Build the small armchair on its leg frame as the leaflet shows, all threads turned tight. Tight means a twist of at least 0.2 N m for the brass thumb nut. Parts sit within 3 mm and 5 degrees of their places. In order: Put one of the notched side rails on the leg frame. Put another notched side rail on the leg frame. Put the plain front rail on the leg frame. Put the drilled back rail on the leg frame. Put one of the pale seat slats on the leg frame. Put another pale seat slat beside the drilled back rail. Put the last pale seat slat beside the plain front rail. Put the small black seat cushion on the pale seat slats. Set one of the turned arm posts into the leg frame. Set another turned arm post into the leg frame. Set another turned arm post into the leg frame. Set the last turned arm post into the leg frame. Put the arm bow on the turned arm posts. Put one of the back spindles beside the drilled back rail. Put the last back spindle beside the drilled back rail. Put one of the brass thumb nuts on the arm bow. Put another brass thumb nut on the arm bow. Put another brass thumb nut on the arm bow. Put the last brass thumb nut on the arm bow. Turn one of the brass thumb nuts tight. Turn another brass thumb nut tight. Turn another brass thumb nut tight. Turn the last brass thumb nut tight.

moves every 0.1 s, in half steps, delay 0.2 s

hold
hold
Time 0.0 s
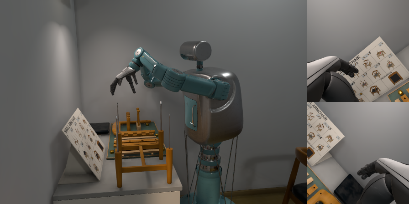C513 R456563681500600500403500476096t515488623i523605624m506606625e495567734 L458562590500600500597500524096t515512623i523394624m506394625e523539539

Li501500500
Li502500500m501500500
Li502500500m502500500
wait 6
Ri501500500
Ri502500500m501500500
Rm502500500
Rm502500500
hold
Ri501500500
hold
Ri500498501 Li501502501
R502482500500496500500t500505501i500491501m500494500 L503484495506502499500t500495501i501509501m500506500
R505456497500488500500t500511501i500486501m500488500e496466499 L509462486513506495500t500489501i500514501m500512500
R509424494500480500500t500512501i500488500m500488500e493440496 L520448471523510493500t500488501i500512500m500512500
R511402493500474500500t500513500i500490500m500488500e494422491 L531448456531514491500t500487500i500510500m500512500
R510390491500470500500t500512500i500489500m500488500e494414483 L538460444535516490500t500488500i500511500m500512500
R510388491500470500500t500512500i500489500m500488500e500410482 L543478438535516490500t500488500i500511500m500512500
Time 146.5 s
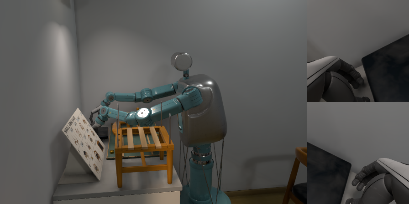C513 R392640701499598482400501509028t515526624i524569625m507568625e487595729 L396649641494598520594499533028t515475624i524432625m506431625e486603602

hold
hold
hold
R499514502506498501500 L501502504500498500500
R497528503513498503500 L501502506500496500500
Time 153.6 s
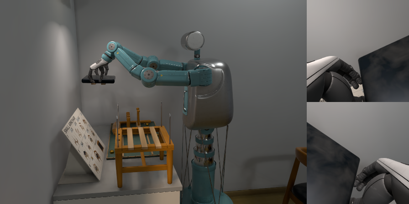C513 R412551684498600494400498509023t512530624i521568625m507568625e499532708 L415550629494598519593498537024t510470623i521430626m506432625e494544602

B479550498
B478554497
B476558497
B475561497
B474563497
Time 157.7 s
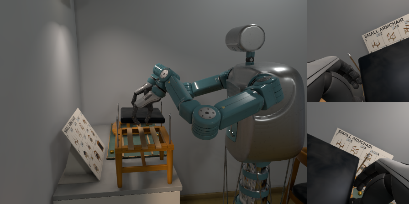C513 R483583570500597475400503509024t512530624i521569625m507568625e550572629 L487582515492597524593498538024t510470623i521430626m506432625e544565453

R504548483487494499500 L504548518
R506524480 L504524518
R506506480494496501500 L502508518504504501500
hold
hold
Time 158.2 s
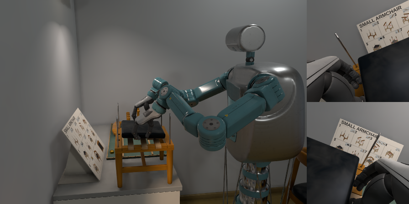C513 R483598571502595468400504508024t511529624i521569625m507568625e556581631 L487598515493596525593497537024t510470623i521430626m506432625e548573451

hold
R507508478 L504510516
R507518478 L504520516
R508524480 L502524516
R506520480 L502522518
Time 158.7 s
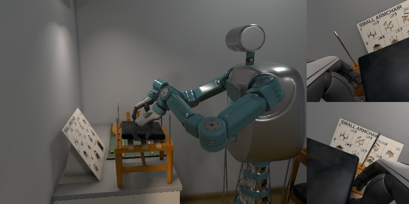C513 R484600570501595468400504508024t511529624i521569625m507568625e556582631 L487600515493596526593497537024t510470623i521430626m506432625e548574450

R506512480 L502514518
R504502483 L504506516
R504498491 L506502507502506501500
R503498503 L507500494
R499498515 L507500484
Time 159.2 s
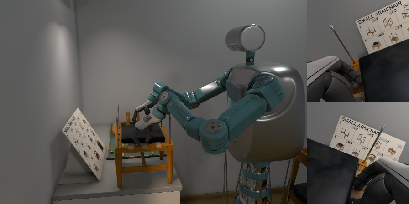C513 R484604570501595467400504508025t512529624i521569625m507568625e558584631 L487603515493596526593497537025t510470623i521429626m506432625e549576450

R497498523 L505500478
R498500519 L502500483i501500500
R500500508t500498500 L500500492t500501500
hold
hold
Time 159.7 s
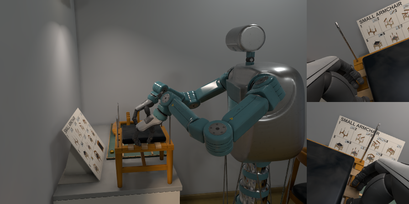C513 R484604574501594466400504506027t515527624i523568625m507568625e559584634 L488603511493596527594497534027t515474624i524432626m506432625e552575446

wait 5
R501500494500504500500 L499500506
R503500485 L499502513500502500500e493496506
R502500483 L497502515
R501500487500502500500 L496500511
L496500507502502500500
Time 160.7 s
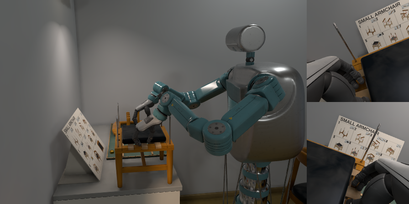C513 R484604572501594466400504508028t515525624i524568625m507568625e559584633 L488603513493596527594497534028t515475624i524432626m506432625e552575446

R500500498500504500500t501500500 L493500506
L495500503500502500500t502500501
Rt502500500
R500500500t503500500 L500500498
R499500504i501500500 L500500492t503501500
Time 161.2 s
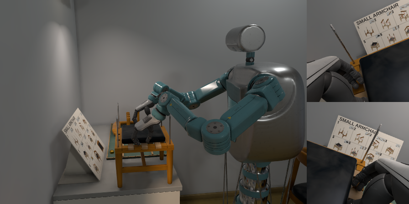C513 R484603572500594466401504510028t513525624i523568625m507568625e558584632 L487603514494596527595497532028t514474624i524432626m506432625e551575448

R498500509 L502502489
R498502509t503500500 L502502489
R499502506t501500500 L501500494t499500500
Rt499500500
Ri499500500
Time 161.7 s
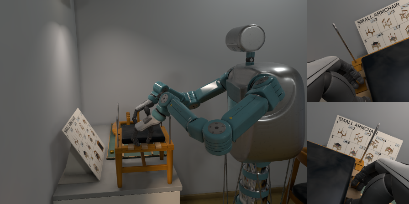C513 R483604573500594466401504510028t517525624i524568625m507568625e559584632 L487604512494596527595497532029t516475625i524432626m506432625e552575446

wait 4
L500500502
hold
hold
hold
R514492523503504497500t500497500i500503500m500504500 L507498478504508501500t500494500i500506500m500505501
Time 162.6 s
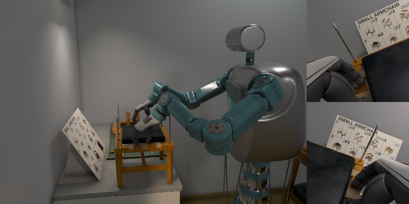C513 R483604573500594466401504510028t515525624i523568625m507568625e559584633 L487603512494596527595497532028t515475625i524432626m506432625e552575446

R530486550505510495500 L516498455506516501500m500510501
R545486576509516494500 L528496428508522500500t500494500i500506500m500505500
R554488588511520493500e533490562 L533496414511526502500t500495500i500506500m500505500
R557496595512522491500 L534496408513530501500t500499500i500501500m500502500
R558504597512522489500 L532496410513530501500t501491497i499505498m500507498
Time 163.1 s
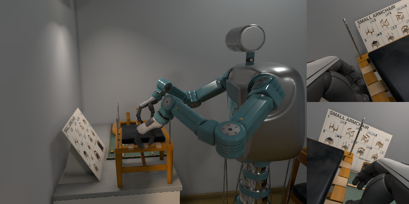C513 R490601585500596470402506519034t515522624i523571625m507572625e562584639 L491603501497595533598496521015t515469625i524438626m506439626e559573436

R556516598512522489500 L528496426510524500500t500498500i500502500m500501500
R556526598512522491500 L520496446508516500500t500493498i499504499m500503498
R553536594512522491500 L510498471504510501500t501487496i499507498m500506497
R552544590512522489500 L504500489t499502500i500499500m500498500
R549554587512522489500 Lt499506502m500496502
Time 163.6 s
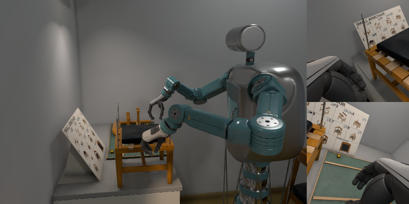C513 R505605611503598480408510539034t515522624i523571625m507572625e575583655 L498602483503591541600496499003t516462623i523444625m506444624e578563419

R549558585512522491500
R548560583510520491500e563484539
R548562581510520491500e560480535
R546562582512522491500
R546562582512522491500
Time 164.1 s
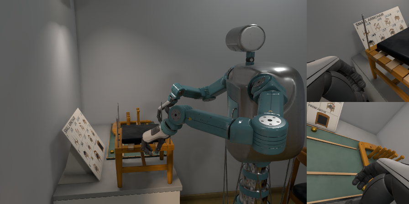C513 R518619634508599489419513557034t515522624i523571625m507572625e592581667 L498602482504591541600497498008t515465624i524442625m506442625e580562418

R548562583510520491500
R548562583511520493500
R548562583513520493500
R546560580512520491500
R538550567509518494500
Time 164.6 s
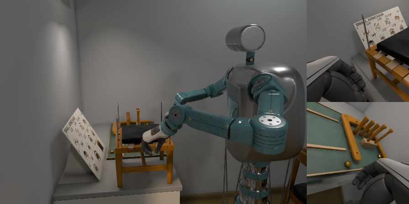C513 R531636656514599497432512572034t515522624i523571625m507572625e605576673 L498602482504591541600497498008t515465624i524442625m506442625e580562418

R528538551507514496500
R517522529
R507508511501502498500
hold
hold
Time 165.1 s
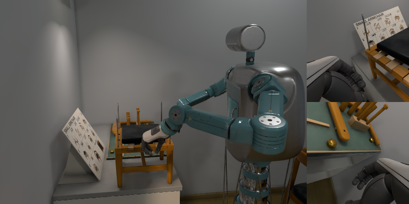C513 R539646669518598501442510581034t515522624i523571625m507572625e610574675 L498602482504591541600497498008t515465624i524442625m506442625e580562418

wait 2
L500498500
R500492498 L500492500
R500482498e503488497 L500480500e500488502
R498468500500500502500e509482494 L500468500e503478505
R500458502e510476491 L502458500e503470505
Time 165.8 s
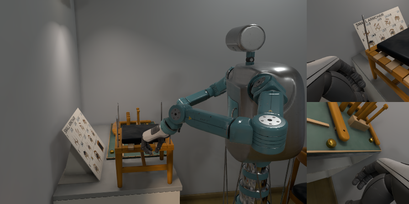C513 R539645669519598501442510581034t515522624i523571625m507572625e610574675 L498601482504591541600497498008t515465624i524442625m506442625e580562418

R502452500e511472493 L502452500e503470505
R500448500e508470492 L500448500e501468506
R498452500e506470492 L500454500e501468506
R500458500e504472493 L500458500e501468506
R500462500e504472493 L500462500e503470505
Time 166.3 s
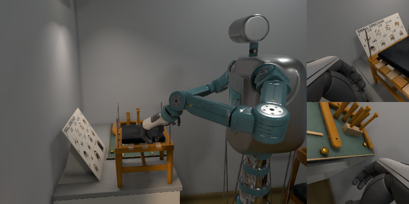C513 R538632669518598501442509581034t515522624i523571625m507572625e612567673 L499588482504591541600497498008t515465624i524442625m506442625e580554419

R500460500e506472492 L500460500e503468505
R500462500e504472491 L500462500e503466505
R500460500e504470491 L500460500e501466506
R500458500e504468493 L500458500e501466506
R500458500e504468493 L498458500e501466506
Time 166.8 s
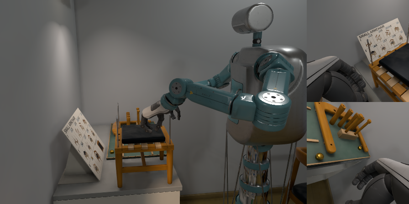C513 R539622669518598501442510581034t515522624i523571625m507572625e614560671 L499578482504591541600497498008t515465624i524442625m506442625e581546421

R500460500e504470491 L498460500e501464506
R500458500e504468491 L500458500e501464506
R500458500e504468491 L500458500e503464505
R500456500e504468491 L500456500e501464506
R500458500e504470489 L500458500e501464506
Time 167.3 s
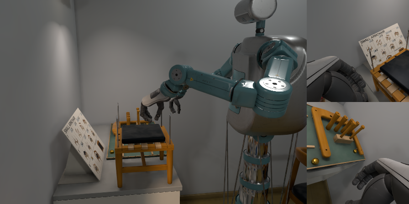C513 R538610669518598501442510581034t515522624i523571625m507572625e615551669 L498566482504591541600497498008t515465624i524442625m506442625e581537422

R500462500e503474487 L500462500e501466506
R502472500e505478485 L500472500e504472507
R500484500e503492485 L500484500
R500494500500500498500e502504489
hold
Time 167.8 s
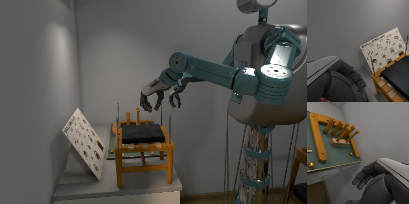C513 R539601669518598501442510581034t515522624i523571625m507572625e616544666 L498557482504591541600497498008t515465624i524442625m506442625e582528424

R500498500
hold
hold
hold
B502497506
B506492517
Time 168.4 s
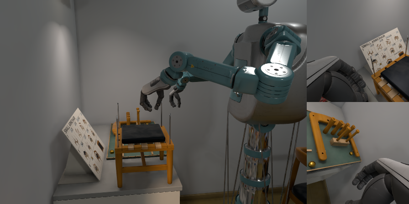C513 R539601669519598501442510581034t515522624i523571625m507572625e616545664 L498557482504591541600497498008t515465624i524442625m506442625e582527424

B511485531
B516479544
B521474556
B524470564
B526468570
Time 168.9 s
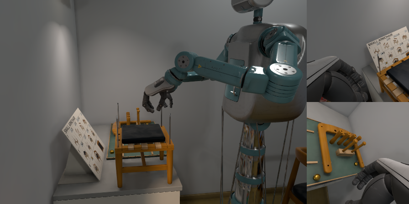C513 R521601666518598503433510574034t515522624i523571625m507572625e602545669 L501557476499591541600497509008t515465624i524442625m506442625e589527426

B528467573
B528467573
B526469569
B523471563
B520475555
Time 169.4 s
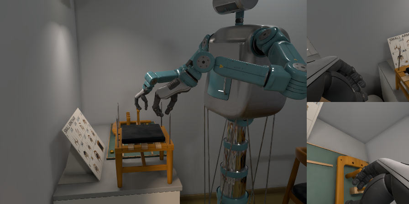C513 R477601651517598508416510553034t515522624i523571625m507572625e556545675 L509557462488591540593497535008t515465624i524442625m506442625e607527438

B516480545
B512486532
B506492517
hold
hold
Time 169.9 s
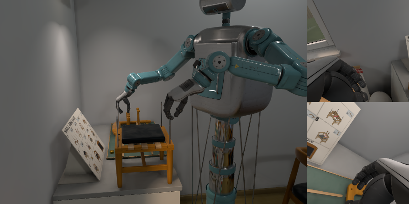C513 R452601635516598511408510538034t515522624i523571625m507572625e522545671 L516557455482591537586497551008t515465624i524442625m506442625e618527448

L502500500
hold
hold
hold
hold
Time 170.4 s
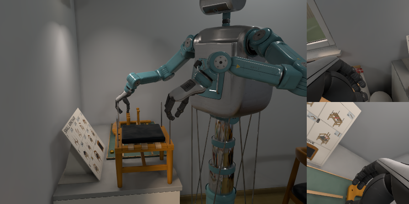C513 R453601635515598511408510538034t515522624i523571625m507572625e521545671 L516557454482591537586497551008t515465624i524442625m506442625e618527449

hold
Re510518489
Re523540476
Re529550466
Re530550460
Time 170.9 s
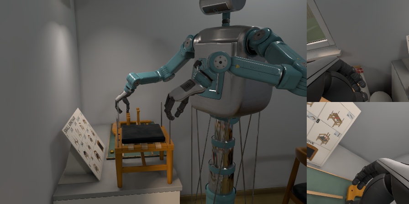C513 R452601635515598511408510538034t515522624i523571625m507572625e522546671 L516557454482591537586497551008t515465624i524442625m506442625e618527449

Re529548456
Re526544455
hold
hold
R501502504 L503500497500502500500
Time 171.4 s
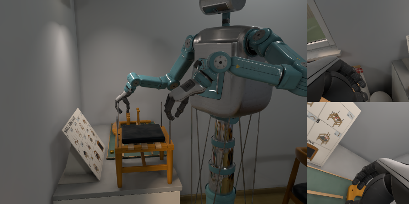C513 R453601635515598510408510538034t515522624i523571625m507572625e529558660 L516557454482591537586497551008t515465624i524442625m506442625e618527449

R501508522499496502500 L521498485502508501500
R502516545497492503500 L542498468505516503500
R504524567495488505500 L562496450510524506500
R504532585494484508500 L576494439510530508500
R504536594494482508500 L582492431510534508500
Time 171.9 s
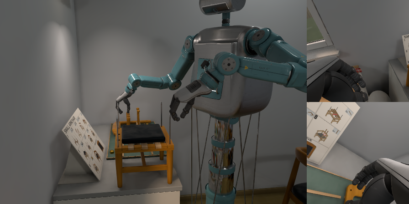C513 R453603641514599510407510534034t515522624i523571625m507572625e532558663 L522557450484590540590497544008t515465624i524442625m506441625e622525448

R504536596494482508500 L583492433510536508500
R504536594494482508500 L581494434512536507500
R504536594492484508500 L581494434512534507500
R506536593492484508500 L581494436510534508500
R505534589494484508500 L580494438510534508500
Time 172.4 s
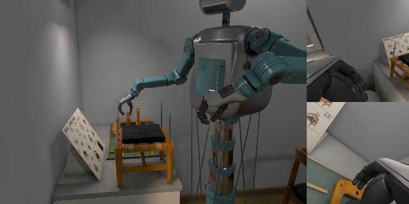C513 R454613665506600505402505518034t515522624i523571625m507572625e543552677 L544555433491584553599501515008t515465624i524442625m506441625e632519448

R503528575496486507500 L566496449510530506500
R501520557497490505500 L549498462507524503500
R499512531499494502500 L526500481502514500500
hold
L500500500500502498500
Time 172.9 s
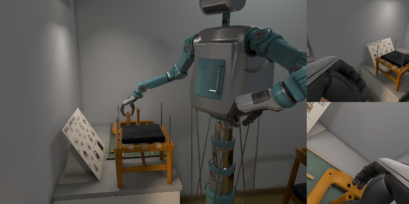C513 R454620684500600500400500506034t515522624i523571625m507572625e545544684 L562553420499579561599507492008t515465624i524442625m506441625e622520447

hold
hold
R500500500
R500510500
R501526498
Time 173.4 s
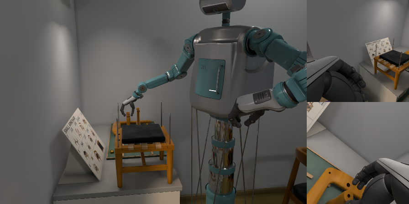C513 R454620684500600500400500506034t515522624i523571625m507572625e544543685 L562553420501580561599507490008t515465624i524442625m506441625e620520446

R500538498
R500542498500502500500
R500532500
R502516500
hold
